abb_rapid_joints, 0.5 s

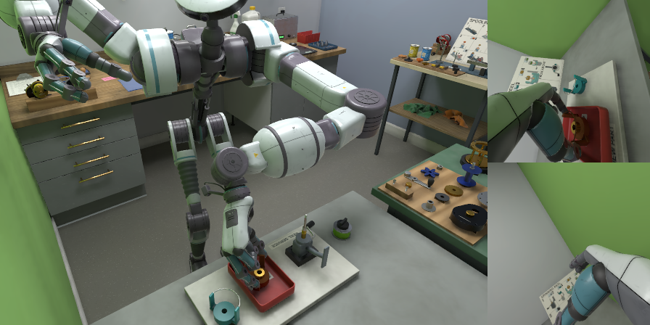R joints 56 140 -25 135 -54 -13 -109, 595 -349 518, 57 73 -38, 82 -54 19, 119, tips 21 -14 152, 30 130 154, 6 130 155. L joints 113 18 -94 103 34 -84 44, 762 -100 75, 31 43 -85, -81 58 0, 46, tips 21 -12 153, 22 -102 155, 9 -56 79. Torso joints 378. Base. Camera 1271 -335 735, -78 31 -54, 37 93 0
T_ROB_R: MoveAbsJ [55.7,140.3,-24.9,134.9,-54.4,-12.7,-108.8], vmax, fine, tool0;
T_ROB_R: g_MoveTo 119.0;
T_ROB_R: Set_thumb [21.3,-13.6,151.9];
T_ROB_R: Set_index [29.9,129.6,153.6];
T_ROB_R: Set_middle [5.8,130.3,154.5];
T_ROB_L: MoveAbsJ [113.2,17.8,-93.6,103.2,33.7,-84.0,44.1], vmax, fine, tool0;
T_ROB_L: g_MoveTo 46.1;
T_ROB_L: Set_thumb [21.4,-12.2,153.3];
T_ROB_L: Set_index [21.7,-101.6,154.5];
T_ROB_L: Set_middle [9.0,-55.7,78.8];
Set_torso [378.2];
Set_base [0.0,0.0,0.0];

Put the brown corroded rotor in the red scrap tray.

T_ROB_R: Set_thumb [21.2,-13.5,151.9];
T_ROB_R: Set_middle [5.7,130.2,154.5];
T_ROB_L: MoveAbsJ [112.7,17.8,-93.8,103.1,33.1,-83.7,44.2], vmax, fine, tool0;
T_ROB_L: g_MoveTo 31.2;
T_ROB_L: Set_thumb [21.7,-21.9,152.7];
T_ROB_L: Set_index [22.5,-92.1,154.0];
T_ROB_L: Set_middle [9.0,-55.0,79.4];
Set_base [0.0,-0.1,0.0];
